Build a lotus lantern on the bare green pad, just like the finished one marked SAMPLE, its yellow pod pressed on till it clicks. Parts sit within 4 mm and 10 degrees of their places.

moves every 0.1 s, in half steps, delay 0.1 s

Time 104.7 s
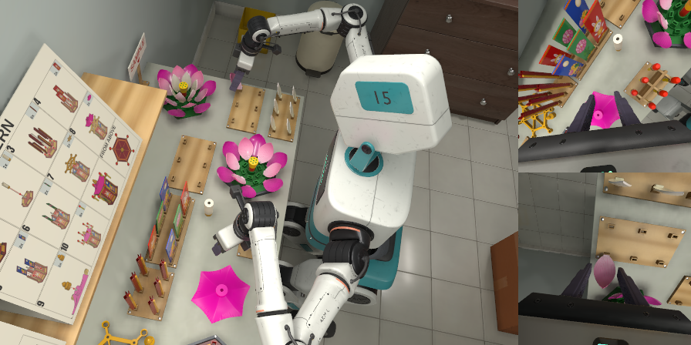C560 R516802514480598504481500402061e604732526 L510779352477597507582516556046e539727275

R500500500500500500460
R500500500500500498490
R500500500500500500490
R500496500500500500490
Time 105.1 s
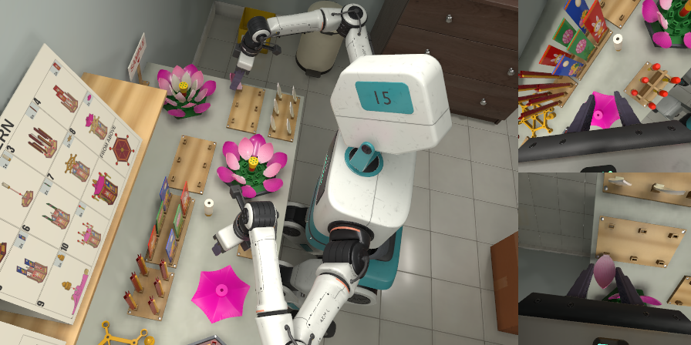C560 R516802514480598504481500402050e604733526 L510779352477597507582516556046e539727275

R500484500
R499466496500498500500e499482496
R502448478500486498500
R508438453503472495500
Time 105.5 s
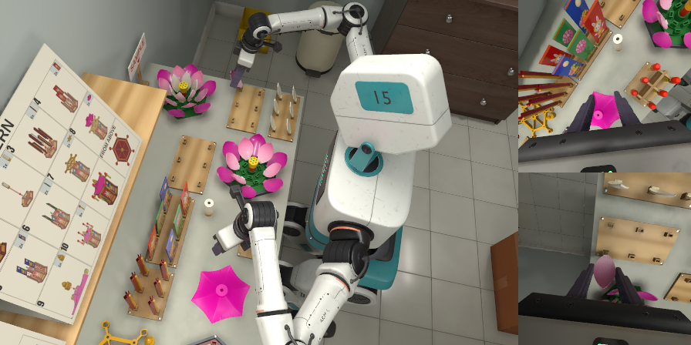C560 R516796513479598503483500401050e604731526 L510779352477597507582516556046e539727275

R516448420504454493500
R521460394502438490500
R524468382501432490500
R525472378498430491500e466470481
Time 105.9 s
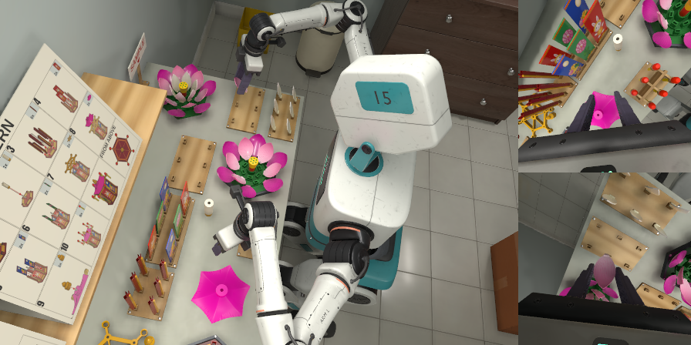C560 R520786494484599499521503402050e601726523 L510779352477597507582516556046e539727275

R525474378498430493500
R525472378496430493500
R525474378495430495500
R525474378493430496500e451476467
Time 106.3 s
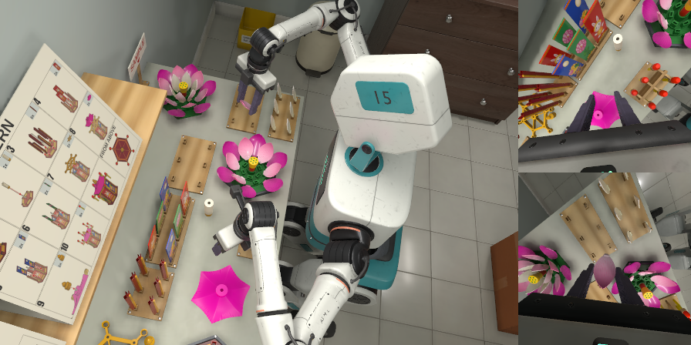C560 R525780467492599492568499427050e592719519 L510779352477597507582516556046e539727275

R525472378490430498500e450476462
R525470380490430499500e446480459
R525472380489430501500e443486456
R525476378487430503500e441490450
